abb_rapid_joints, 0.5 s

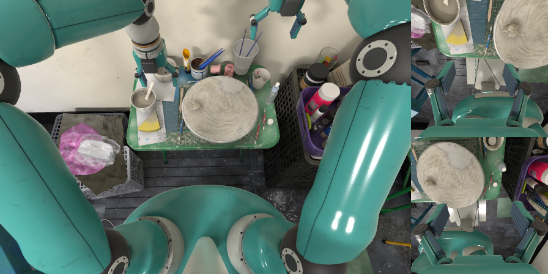R joints -11 39 56 -20 89 12, 577 -191 335, 0 0 -100, 0 -100 0, 96. L joints -17 30 93 -21 65 28, 498 122 252, 0 0 -100, 0 -100 0, 77. Torso joints 379. Camera 119 -1 736, 39 -1 -92, -2 -100 0
T_ROB_R: MoveAbsJ [-10.7,38.9,56.5,-19.7,88.6,11.8], vmax, fine, tool0;
T_ROB_R: g_MoveTo 96.0;
T_ROB_L: MoveAbsJ [-17.0,30.2,92.9,-21.5,64.8,27.7], vmax, fine, tool0;
T_ROB_L: g_MoveTo 76.7;
Set_torso [378.8];

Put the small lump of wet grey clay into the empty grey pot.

T_ROB_L: MoveAbsJ [-20.0,44.0,90.2,-23.0,55.0,34.8], vmax, fine, tool0;
T_ROB_L: g_MoveTo 64.5;
